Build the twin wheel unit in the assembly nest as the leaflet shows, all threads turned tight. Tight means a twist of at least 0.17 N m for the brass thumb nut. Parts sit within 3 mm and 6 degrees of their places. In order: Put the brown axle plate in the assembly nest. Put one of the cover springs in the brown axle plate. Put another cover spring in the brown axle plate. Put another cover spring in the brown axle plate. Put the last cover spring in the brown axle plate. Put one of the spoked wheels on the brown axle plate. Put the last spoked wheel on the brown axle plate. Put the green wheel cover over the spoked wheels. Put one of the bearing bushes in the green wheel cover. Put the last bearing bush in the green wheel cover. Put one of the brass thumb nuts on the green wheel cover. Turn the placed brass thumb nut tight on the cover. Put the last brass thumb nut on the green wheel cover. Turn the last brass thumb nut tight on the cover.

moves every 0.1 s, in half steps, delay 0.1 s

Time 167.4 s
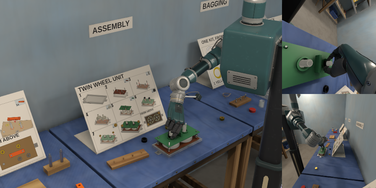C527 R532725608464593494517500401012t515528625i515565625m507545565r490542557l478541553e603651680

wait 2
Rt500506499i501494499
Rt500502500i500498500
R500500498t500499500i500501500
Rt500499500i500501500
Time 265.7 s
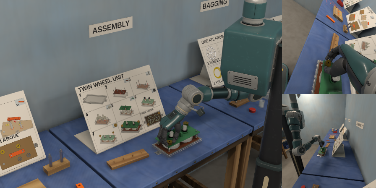C527 R530726595499600501413499450023t514528624i524566626m506566626r490540560l478540554e624684645

R500498498498382498500i500503500r500500502l501499502
R500498496498382500500i500501500r500499503l501498503
R498496496498380500500t501500500e387474507
R498498496498380498500t501506500i500493500m500494500r500500504l500500504
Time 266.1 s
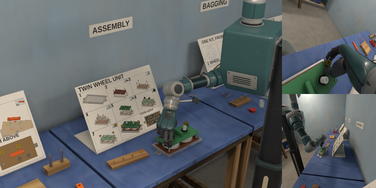C527 R530726596499600501482501402028t514525624i524569626m506568626r491540562l479539556e601674661

R498498494498380498500
R500498496498406498500i500493500
R500496498498452498500t500500499i500497499m501499499
Rt500505499i500496499m500498499l500500499
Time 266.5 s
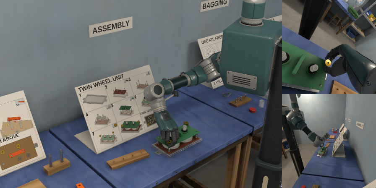C527 R529726595499600499558500419020t515529625i524564626m506564626r491540566l479539560e580670657

Rt500508498i499495498m500497498r500500497l500500497
Ri499496499m500497499
R500500496t501508498i499496499m500496499
R500500496502508500500r500500497l501501498
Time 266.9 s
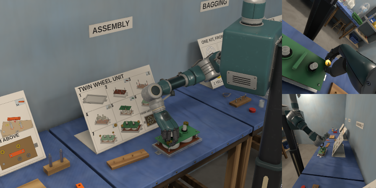C527 R530726595499600499563499422018t515530624i524562626m506563625r491540564l479539557e578669656

R500500494502548500500l501501498
R500500494500592500500r500500497l501501498
R500498496500614502500r499500497l500500498
R500500496500618502500
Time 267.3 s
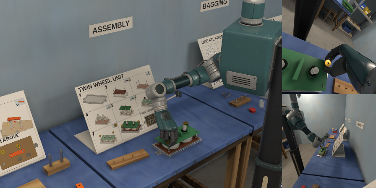C527 R529726595499600499522500403018t515529624i524562626m506563625r491540560l479540555e593673660

R500500496500620502500r499501498l500500498
R500500496500620500500e611530473
R500500496500618500500
R500500496502618502500e602554402
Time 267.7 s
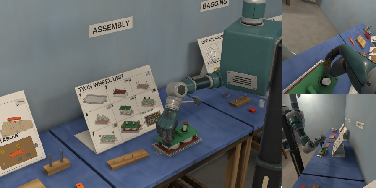C527 R529726595500600499448499415018t514529624i524562626m506563625r490540558l479540553e610677658

R500500496504620502500t503508498m500497499r500502499l500501499
R500500498502612502500t502506499i500498499m500498499r500501500
R500500498502570500500t501502500i500499500m500499500l501500500
R500500498504516500500t500499500i500501500m500501500r500499501l500499501
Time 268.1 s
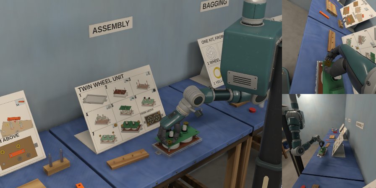C527 R530726595499600499401499484018t515529624i524562626m506563625r490542557l478541552e629688633

R498500498502452500500t500498500i500501500m500501500
R500500498502406500500t500498500i500502500m500502500r500499500
R500500502500386500500t500498500i500503500m500502500
R500502502500382498500t500497500i500504500m500503500e402440620
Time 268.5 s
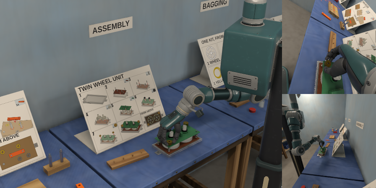C527 R530726595499600500408499460022t514527625i524563626m506565626r490541558l478540553e625685643

R498500500500380498500t500498500i500505500m500503500r500500502l501500502
R500498496498380498500i500503500r500500503l501499503e392458547
R500498498498380500500r500500504l501499504
R500498496498380500500t501504500i500496500m500496500r500500506l500499505
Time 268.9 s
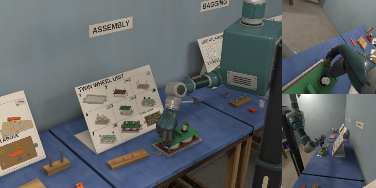C527 R530726595499600501471500404028t514525624i524568626m506568626r490540560l479540554e603674661

R498498496498380498500t501506500i500494500m500494500
R498498496498388498500i500494500m500494500
R500498498498430498500t500502500i500493500m500494500
R502498498500482498500t500502499i499497499m500498499
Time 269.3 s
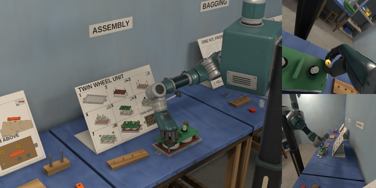C527 R529726595498600499553500415020t515529625i524564626m506564626r490540566l478539559e580669658

R502498498502544500500t500507498i499496498m500497498r500500498l501501499
R502500498502590500500t501509498r500500497l501500497
R502500498500612500500t501510498i499496499m500497499
R502500498500618500500t502509498r500500497l501500497
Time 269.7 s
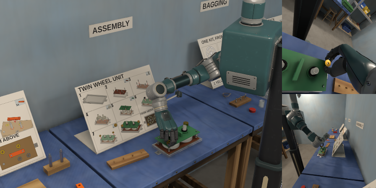C527 R529726595499600500532500405018t514529624i524563625m506562625r490540564l479539558e586670660

R500500498500620502500t502508498r500500497
R500500496500620502500m500495498l500500498e611532473
R500500496500618502500t502507498r500500497l500500498
R500500496502618502500e602556404
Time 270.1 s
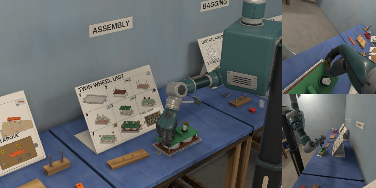C527 R530726596500600500447499415018t514530624i524563626m506563626r490540561l479539555e610675660

R500500496502620500500
R502498496502612500500t502506499i500496499m500497499r500501499l500501499
R502498498502570500500t501502500i500499500m500499500r500501500l500501500
R500500498504516500500t500499500i500501500m500501500r500500501l500500501
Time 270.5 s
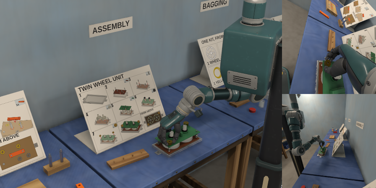C527 R530726596500600499401500484018t514529624i524563626m506563625r490540559l479539554e628687635

R498500498502452500500i499502500
R500500496502406500500t500498500i500502500m500502500
R500500500500386500500t500498500i500503500m500502500
R498502500498382498500t500496500i500504500m500504500
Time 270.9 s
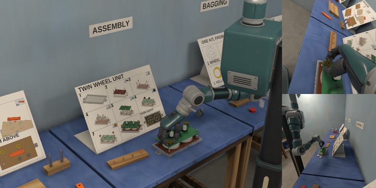C527 R530726595499600501408499460022t514528624i524565626m506565626r490540560l478540554e624684645

R498500500498382498500t500498500e395444580
R498498498498380500500r500500502l500500502
R500496494498380500500t501500500r500500504l501499503
R500496496498380500500t501504500i500495499m500496499r500500506l500500505
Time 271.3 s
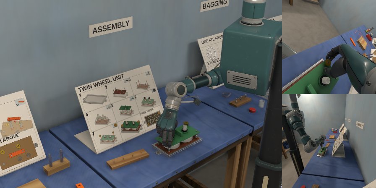C527 R530726596499600501471500404028t514525624i524568626m506568626r490540560l478539555e602672663

R500498496498380498500t501506500i500493499m500494499
R498498496498388498500l500500502
R498498496498428498500t500505500i500498500m500499500
R500498496500472498500t500503499
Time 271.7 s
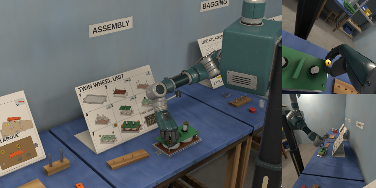C527 R529726595498600499553500415020t515529625i524564625m506564625r490540566l478539560e580667659

R502498498t500507498i499496499m500498499r500500497l500500498
Rl501500497
Rt501507498i499495499m500496499
Rm500496499r500500497l501501497
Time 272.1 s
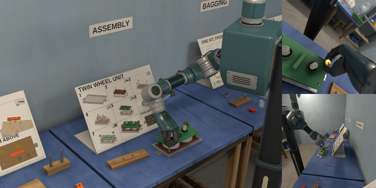C527 R530726595499600499563500422019t515530624i524564625m506564625r490540564l479539558e576667658

R500498496500526500500
R500498494500572500500r500500497l500500498
R502498496500606502500r500500497l500500498
R502498496502618502500
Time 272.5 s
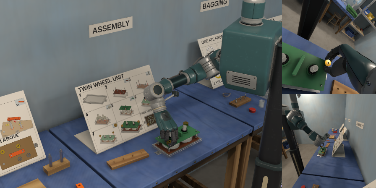C527 R529726595500600499543500410018t515529624i524563626m506563625r491540561l479540555e582668660

R500500496500620500500
R500500496500620500500t501508498r499501499l500501499e611530487
R500500496500618502500
R500500496502618502500e606554428
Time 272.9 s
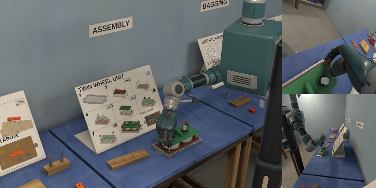C527 R530726595500600500457500410018t515529624i524563625m506563625r490540559l479540553e606673662

R500498496502620502500t502508498i500497499r500501499l500501499
R500498496502620502500
R500498498502594502500t501504499i500499499m500499499
Rt500499500i499500500m500499500r500499501l500499501
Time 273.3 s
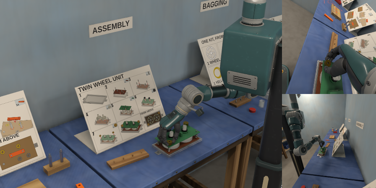C527 R530726595499600499403499475018t514530624i524562625m506563625r490541558l478541552e626685641

R500500498502484500500i499501500m500501500
R500500498502426500500t500498500i500502500m500501500
R500502500502392498500t500498500i500503500m500502500
R500502500500382498500t500497500i500503500m500502500
